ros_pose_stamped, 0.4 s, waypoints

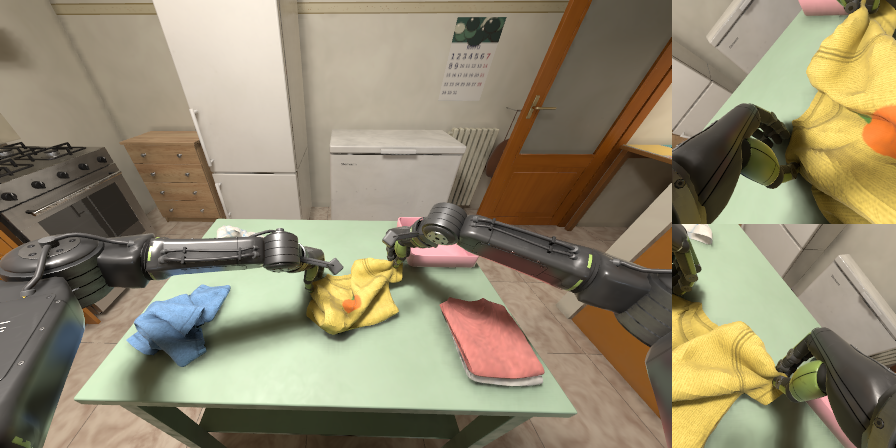R 556 -146 867, 1 0 -100, 94 33 1, 0, tips 15 36 124, 21 50 126, 6 49 125, -13 47 122, -28 49 109. L 515 71 827, 0 1 -100, -96 27 0, 36, tips 15 -21 124, 21 -73 125, 4 -72 125, -13 -73 122, -28 -75 109. Base. Camera 111 2 1309, 81 2 -58, 2 -100 0
right_pose: {position: {x: 0.5556, y: -0.1458, z: 0.8667}, orientation: {x: 0.579, y: 0.815, z: 0.002, w: 0.002}}
right_gripper: {position: 0.0000}
right_thumb: {thumb_x: 0.0151, thumb_y: 0.0362, thumb_z: 0.1244}
right_index: {index_x: 0.0212, index_y: 0.0502, index_z: 0.1256}
right_middle: {middle_x: 0.0055, middle_y: 0.0495, middle_z: 0.1255}
right_ring: {ring_x: -0.0130, ring_y: 0.0473, ring_z: 0.1217}
right_little: {little_x: -0.0277, little_y: 0.0489, little_z: 0.1094}
left_pose: {position: {x: 0.5149, y: 0.0708, z: 0.8267}, orientation: {x: -0.602, y: 0.798, z: 0.003, w: 0.002}}
left_gripper: {position: 0.0362}
left_thumb: {thumb_x: 0.0151, thumb_y: -0.0211, thumb_z: 0.1243}
left_index: {index_x: 0.0210, index_y: -0.0726, index_z: 0.1250}
left_middle: {middle_x: 0.0039, middle_y: -0.0721, middle_z: 0.1252}
left_ring: {ring_x: -0.0126, ring_y: -0.0728, ring_z: 0.1216}
left_little: {little_x: -0.0277, little_y: -0.0749, little_z: 0.1090}
base: {forward: 0.0000, left: 0.0000, turn_left: 0.000}

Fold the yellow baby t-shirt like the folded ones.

right_pose: {position: {x: 0.5557, y: -0.1456, z: 0.8668}, orientation: {x: 0.579, y: 0.815, z: 0.002, w: 0.002}}
right_thumb: {thumb_x: 0.0206, thumb_y: 0.0773, thumb_z: 0.1010}
right_index: {index_x: 0.0182, index_y: 0.0255, index_z: 0.1120}
right_middle: {middle_x: 0.0049, middle_y: 0.0372, middle_z: 0.1184}
right_ring: {ring_x: -0.0129, ring_y: 0.0477, ring_z: 0.1216}
right_little: {little_x: -0.0276, little_y: 0.0489, little_z: 0.1094}
left_pose: {position: {x: 0.5149, y: 0.0708, z: 0.8187}, orientation: {x: -0.602, y: 0.798, z: 0.004, w: -0.001}}
left_gripper: {position: 0.0365}
left_thumb: {thumb_x: 0.0149, thumb_y: -0.0209, thumb_z: 0.1242}
left_index: {index_x: 0.0210, index_y: -0.0725, index_z: 0.1250}
left_middle: {middle_x: 0.0038, middle_y: -0.0722, middle_z: 0.1247}
left_ring: {ring_x: -0.0126, ring_y: -0.0728, ring_z: 0.1215}
left_little: {little_x: -0.0281, little_y: -0.0741, little_z: 0.1094}
base: {forward: -0.0003, left: 0.0000, turn_left: 0.000}
